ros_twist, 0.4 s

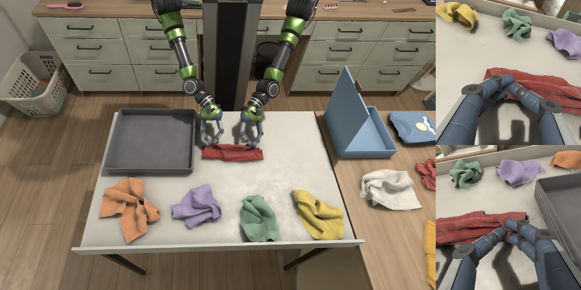R 412 -94 41, 87 -1 -50, -3 -100 -5, 0, tips 0 -9 145, 12 3 147, -12 2 145. L 426 70 44, 87 0 -50, 5 -99 9, 0, tips 0 6 144, 12 0 145, -12 -7 145. Base. Camera 979 -115 868, -55 5 -83, 4 100 3

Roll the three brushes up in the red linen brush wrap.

right_twist: {linear: {x: -0.021, y: 0.000, z: -0.004}, angular: {x: -0.01, y: -0.04, z: 0.02}}
right_gripper: {position: 0.000}
right_thumb: {thumb_x: 0.000, thumb_y: 0.000, thumb_z: 0.000}
right_index: {index_x: 0.000, index_y: 0.000, index_z: 0.000}
right_middle: {middle_x: 0.000, middle_y: 0.000, middle_z: 0.000}
left_twist: {linear: {x: -0.024, y: 0.001, z: -0.006}, angular: {x: 0.01, y: -0.03, z: -0.01}}
left_gripper: {position: 0.000}
left_thumb: {thumb_x: 0.000, thumb_y: 0.000, thumb_z: 0.000}
left_index: {index_x: 0.000, index_y: 0.000, index_z: 0.000}
left_middle: {middle_x: 0.000, middle_y: 0.000, middle_z: 0.000}
cmd_vel: {linear: {x: 0.000, y: 0.000}, angular: {z: 0.000}}
